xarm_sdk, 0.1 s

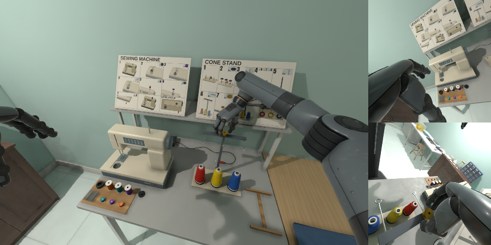R 656 -227 320, 0 0 -100, -30 95 0, 36, tips 17 20 123, 26 73 125, 6 73 124, -13 40 67. L 359 298 519, 6 -4 -100, -100 -7 -5, 96, tips 17 13 122, 29 -106 123, 6 -107 125, -18 -107 121. Base. Head -3 34. Camera 138 -6 728, 83 -4 -56, -5 -100 0
right.set_servo_cartesian([655.6, -226.8, 319.6, 180.0, -0.1, -162.4])
right.set_gripper_position(323)
right.move_thumb(17.0, 20.4, 123.1)
right.move_index(25.9, 73.5, 124.6)
right.move_middle(5.6, 73.3, 124.1)
right.move_ring(-13.1, 40.5, 66.7)
left.set_servo_cartesian([358.8, 298.3, 518.8, -177.0, -2.7, -85.9])
left.set_gripper_position(850)
left.move_thumb(16.8, 12.7, 122.0)
left.move_index(29.1, -106.0, 123.5)
left.move_middle(5.6, -106.9, 124.6)
left.move_ring(-18.0, -107.0, 121.0)
base.move(0.0, 0.0, 0.0)
head.move(-3.1, 34.0)

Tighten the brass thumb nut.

right.set_servo_cartesian([656.6, -226.0, 319.6, 180.1, -0.2, -162.4])
right.set_gripper_position(262)
right.move_thumb(17.0, 25.4, 123.1)
right.move_index(25.5, 67.5, 124.6)
right.move_middle(5.6, 68.3, 124.1)
right.move_ring(-13.2, 40.5, 66.8)
left.set_servo_cartesian([359.3, 299.2, 518.4, -177.0, -2.7, -85.9])
base.move(0.1, 0.0, 0.0)
